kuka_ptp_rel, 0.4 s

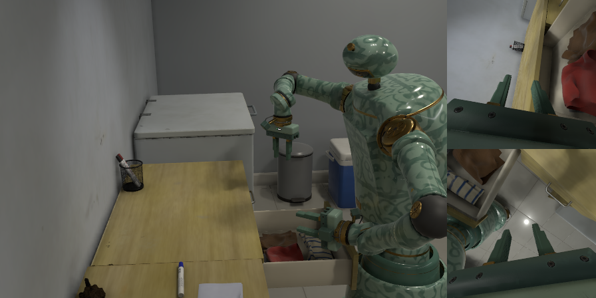R joints 114 56 -93 137 130 -108 66, 388 -206 873, 0 0 -100, 76 -65 0, 40. L joints 64 80 -116 137 -77 -57 59, 388 192 809, 78 -62 -5, -6 0 -100, 39. Torso joints 184. Base. Camera 632 1461 1482, -2 -94 -33, -100 3 -3

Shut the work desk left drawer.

L: PTP_REL {A1 -6.97, A2 3.48, A3 -4.25, A4 2.08, A5 -10.24, A6 -6.24, A7 2.23}
